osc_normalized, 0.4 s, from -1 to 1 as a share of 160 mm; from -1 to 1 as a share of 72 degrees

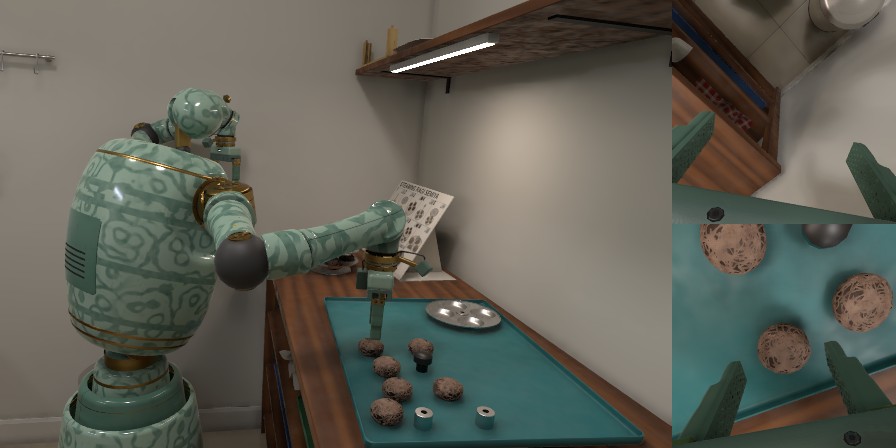R 234 -580 65, -1 0 -100, -76 -65 0, 66. L 445 262 241, 0 0 -100, 0 100 0, 110. Base. Camera -511 -1144 450, 72 67 -19, 69 -72 6

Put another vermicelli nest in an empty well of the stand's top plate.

[-0.005, 0.013, -0.045, 0.000, 0.000, 0.000, -0.20, 0.000, 0.000, 0.000, 0.000, 0.000, 0.000, -1.00, 0.000, 0.000, 0.000]
